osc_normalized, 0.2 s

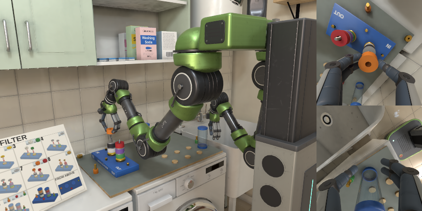R 444 -295 85, 1 0 -100, -87 49 -1, 52, tips 0 -35 145, 12 34 147, -12 34 146. L 671 245 180, 0 0 -100, 90 44 0, 33, tips 0 25 145, 12 -24 146, -12 -26 147. Base. Camera -416 737 546, 79 -58 -21, -60 -80 -3

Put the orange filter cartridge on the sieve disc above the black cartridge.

[0.000, 0.000, 0.000, 0.000, 0.000, 0.000, 0.16, 0.000, 0.000, 0.000, 0.000, 0.000, 0.000, 0.000, 0.000, 0.000, 0.001, 0.006, -0.014, -0.006, 0.003, 0.000, 0.72, 0.000, 0.000, 0.000, 0.000, 0.000, 0.000, 0.000, 0.000, 0.000, 0.000, 0.000, 0.000]
